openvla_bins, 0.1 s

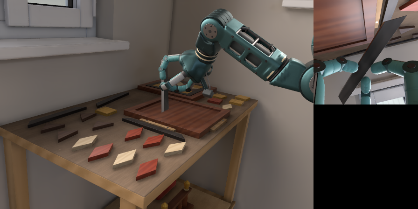R 18 -61 824, -76 42 50, -65 -47 -59, 25, tips 0 -24 137, 17 10 136, -16 10 136. Base. Camera 308, 8 -95 -30

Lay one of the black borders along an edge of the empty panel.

130 137 126 138 115 101 17 128 128 128 128 128 128 128 128 128 128 128 128
